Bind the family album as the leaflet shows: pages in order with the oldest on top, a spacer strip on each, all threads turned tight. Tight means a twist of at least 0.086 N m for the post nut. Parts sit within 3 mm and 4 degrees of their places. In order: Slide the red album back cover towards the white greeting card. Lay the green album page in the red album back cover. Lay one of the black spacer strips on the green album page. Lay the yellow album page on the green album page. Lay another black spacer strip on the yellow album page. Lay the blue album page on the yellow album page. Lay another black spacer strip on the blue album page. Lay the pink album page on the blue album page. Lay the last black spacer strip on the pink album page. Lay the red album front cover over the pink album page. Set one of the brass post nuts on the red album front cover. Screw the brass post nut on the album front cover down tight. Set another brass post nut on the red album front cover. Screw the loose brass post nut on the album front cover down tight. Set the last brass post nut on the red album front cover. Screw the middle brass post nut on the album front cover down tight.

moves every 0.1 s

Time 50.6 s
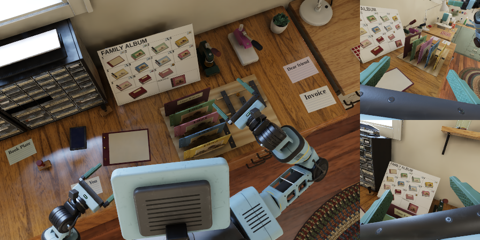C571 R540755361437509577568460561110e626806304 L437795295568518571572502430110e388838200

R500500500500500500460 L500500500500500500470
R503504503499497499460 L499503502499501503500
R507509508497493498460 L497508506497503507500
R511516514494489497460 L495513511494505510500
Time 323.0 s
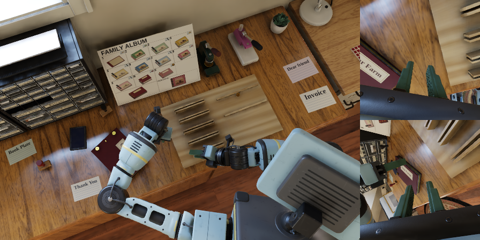C571 R512819321425562522559579483026e631782309 L478835340499600499598501480026e442786272

R500478501
R500489501
R500496500
hold
hold
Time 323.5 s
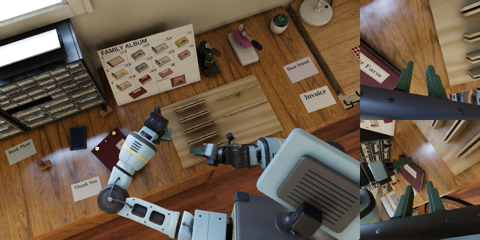C571 R512815321425562522559579483026e631779309 L478835340499600499598501480026e442786272

hold
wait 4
R507503497500501500500 L512501507503498500504
R516506494 L524502516506496501500
R525509492500502500500 L535502523508494501500
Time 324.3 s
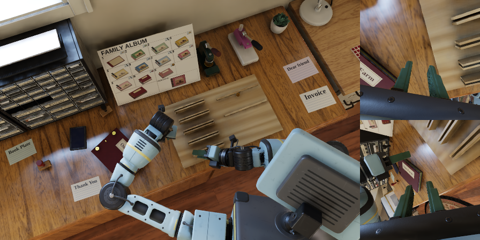C571 R517817319425562523559579482026e634780309 L484836345498600505599503484030e443787275

R531510490500502500500 L542503527510493501500
R533512488500502500500 L545503529511493501500
R534513487500502500500 L544503529511493501500
R534513487500503500500 L544503529511493501500
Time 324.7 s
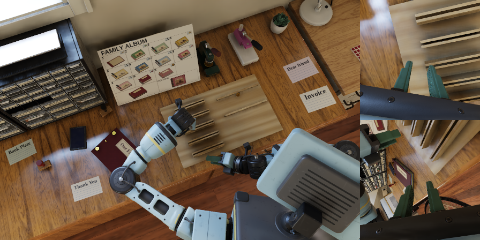C571 R529821315426562526558579480026e647784310 L501837355496598518600505494030e450791289

R534512487 L544503529511493501500
R533511487500502499500 L545503529511493501500e526506533
R530511489500502499500 L544502529512492501500
R523509491499502500500 L543501528512492501500
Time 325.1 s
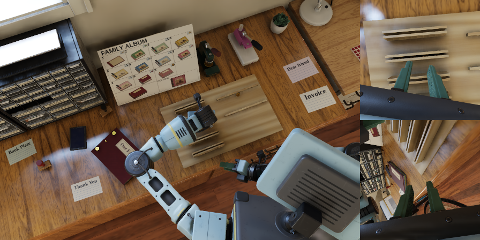C571 R543826309427562528558579478026e659789309 L520838367491594534600507507030e462794304

R517506494 L543502528511493501500
R509503496 L544503528511493501500
Re503496500 L544503529511493501500
L544502529511493501500
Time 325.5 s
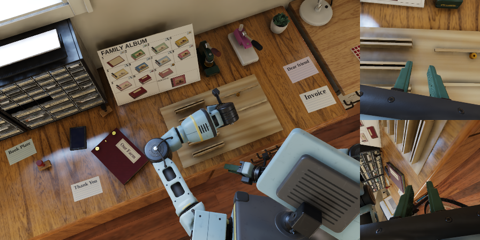C571 R548828308427562529558579477026e663790308 L542839381485586548598506520030e479798316

L543501528512493501500
L543501528512493501500
L543502528511493501500e550501516
L543502528511493501500
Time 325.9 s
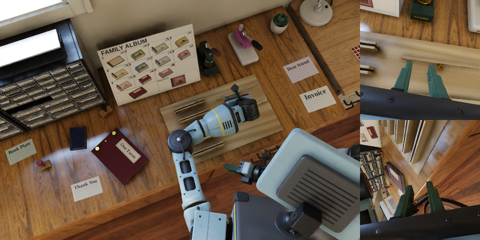C571 R548828308427562529558578477026e663789308 L560840393478577560595503531030e500799324

L540503526511493501500
L528510518508495501500
L515515510505498501500
L504512504
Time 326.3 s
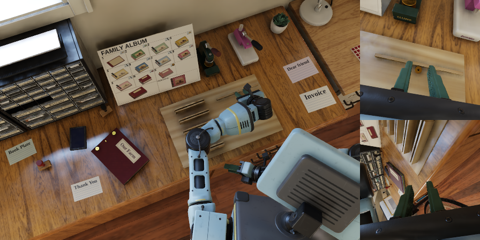C571 R548828308427562529558578477026e663789308 L571844399473571565593500537030e517802326

hold
R500500500 L499500501
hold
L500501501500500500497
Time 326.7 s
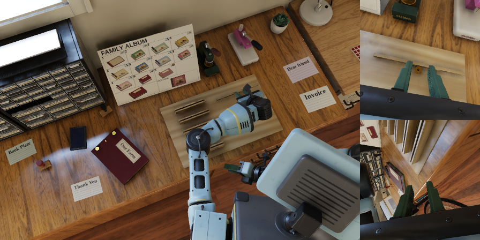C571 R548828308427562529558579477026e663789308 L571844400474571566593500537030e518802326

L498509505
L497518510499500501500
L498520509
L500517504
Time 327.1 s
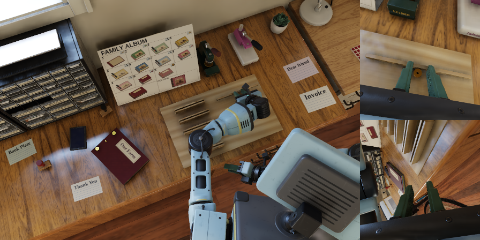C571 R548828308427562529558578477026e663789308 L570850403473571565593501537027e520805326

L499510500
L499503500
hold
L500500500500499500473
